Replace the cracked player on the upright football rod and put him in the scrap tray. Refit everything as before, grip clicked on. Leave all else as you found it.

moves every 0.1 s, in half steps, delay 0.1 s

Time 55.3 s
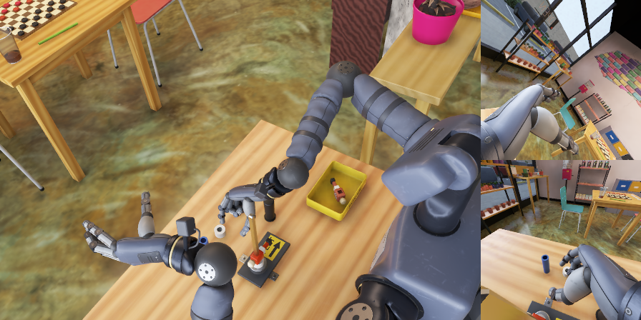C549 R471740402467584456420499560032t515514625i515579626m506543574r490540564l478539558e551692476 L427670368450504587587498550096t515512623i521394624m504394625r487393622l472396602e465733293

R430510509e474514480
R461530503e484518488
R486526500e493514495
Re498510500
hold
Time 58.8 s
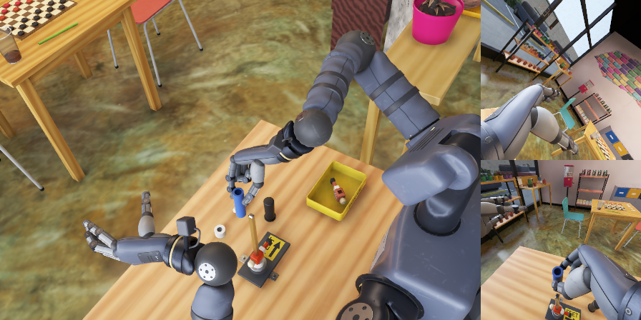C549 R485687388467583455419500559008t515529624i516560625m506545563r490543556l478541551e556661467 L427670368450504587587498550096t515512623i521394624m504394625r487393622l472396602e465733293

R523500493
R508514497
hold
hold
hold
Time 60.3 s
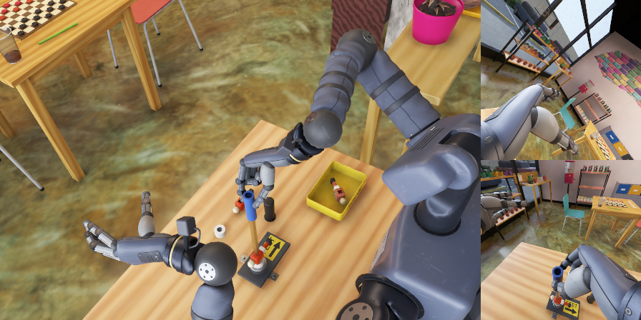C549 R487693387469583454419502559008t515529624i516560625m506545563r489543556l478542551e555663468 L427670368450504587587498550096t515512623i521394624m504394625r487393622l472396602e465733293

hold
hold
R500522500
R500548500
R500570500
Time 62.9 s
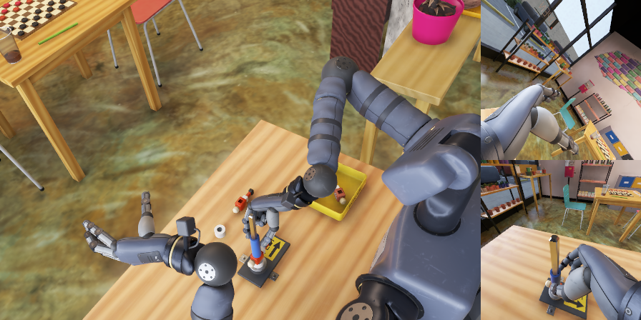C549 R489734390469583454419502559025t515518625i515574626m506543566r490542558l478540553e549684473 L427670368450504587587498550096t515512623i521394624m504394625r487393622l472396602e465733293

R535496571t500496500m500500506r500499504e579498555
R516506591m500501506r500501503
R490516600500500502500r500500502l500500502
R474528603r500500502
R468536601502500500500m500500501l500500502
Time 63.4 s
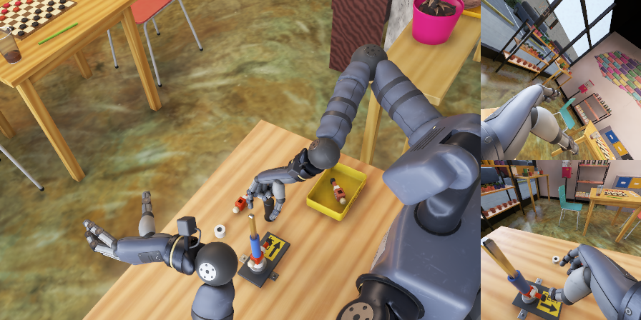C549 R492735410468583454419502559033t515514625i515579626m506544573r490541564l478539557e568687485 L427670368450504587587498550096t515512623i521394624m504394625r487393622l472396602e465733293

R468540599r500500502e558526522
R471540597502500502500l501500502e552520517
R471542595r500499501e543518512
R472544589500502502500
R481546562500502502500
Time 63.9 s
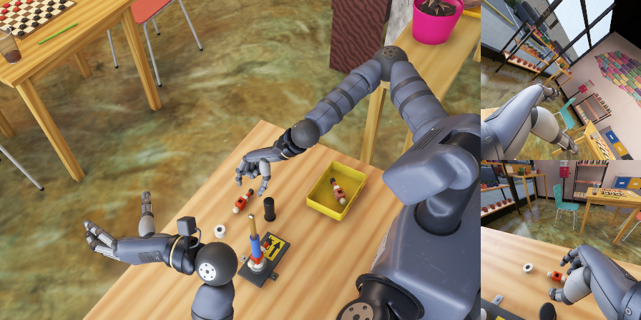C549 R483748439468583454419501559032t515514625i515579626m506544574r490541566l479539560e585696491 L427670368450504587587498550096t515512623i521394624m504394625r487393622l472396602e465733293

R492546529
R497528508
R498510502
R500500500
hold
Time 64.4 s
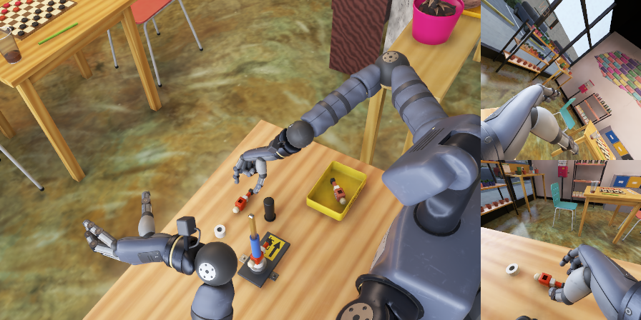C549 R482754443467583455419500559032t515514625i515579626m506544574r490540566l479539560e586699491 L427670368450504587587498550096t515512623i521394624m504394625r487393622l472396602e465733293

hold
hold
R495512491t500505500i500495500
R490528483500502500500
R487538478t500505500i500494500
R485538478500502500500t500505500i500494500e469522492
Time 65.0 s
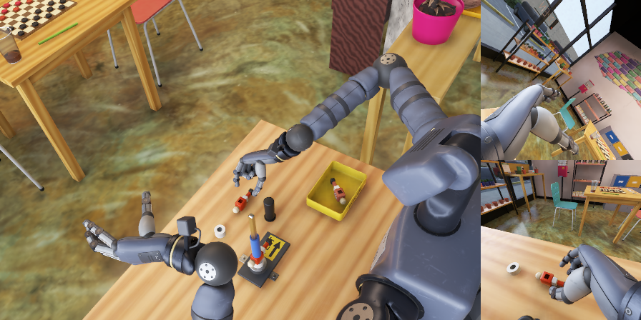C549 R480758441467583455420500560027t515518625i515575626m506544574r490540566l479539560e582703490 L427670368450504587587498550096t515512623i521394624m504394625r487393622l472396602e465733293

R486534482500502500500t500505500i500494500
R490526486t500504500i500494500
R495514491t500505500i500493500
Rt500505500i500493500
R502500500t500505500i501493500
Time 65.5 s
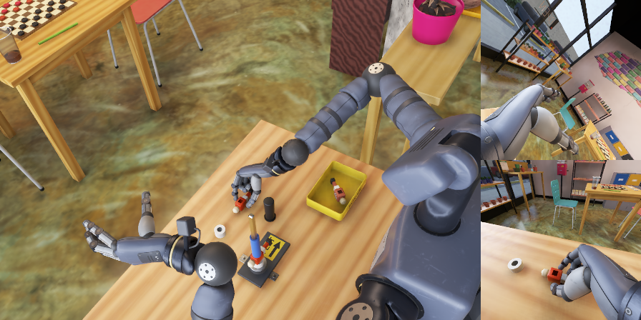C549 R478765437466583455420500560015t515524625i515566626m506544574r490540566l479539560e578707489 L427670368450504587587498550096t515512623i521394624m504394625r487393622l472396602e465733293

Rt500506500i501493500
Rt500501499i501497499
R500500500t500508498i501492497m500500499r500500499l500500499
Rt501515495i502485494m500500497r500500497l500500497
R500496500t502521494i503482493
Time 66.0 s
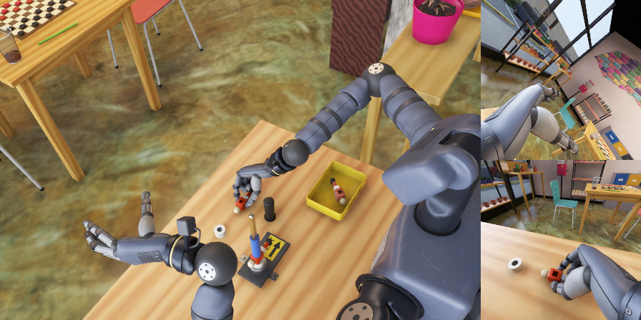C549 R478765437466583455420500560010t515527625i516561626m506544574r490540566l479539560e578707489 L427670368450504587587498550096t515512623i521394624m504394625r487393622l472396602e465733293

R500474500t502520494m500500497r500500497l501500497
R501446496m500500497r500500497l501501497
R504422482m500500497e500450500
R506408469m500500497r500500497l500500498e492444497
R511408451m500500497l500500498e483450492
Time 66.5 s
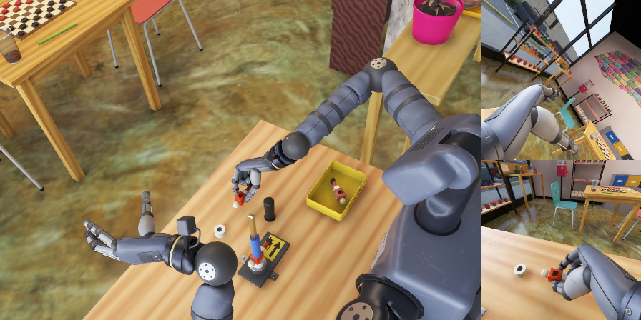C549 R478754436466583455420500560009t515528624i517561625m506544569r490540561l479540555e578701490 L427670368450504587587498550096t515512623i521394624m504394625r487393622l472396602e465733293

R514416439m500500497r500501497l500500498e476452487
R515418433500498500500e472450484
R515418433m500500497r500501498l500501498e472446482
R517418434
R515420433
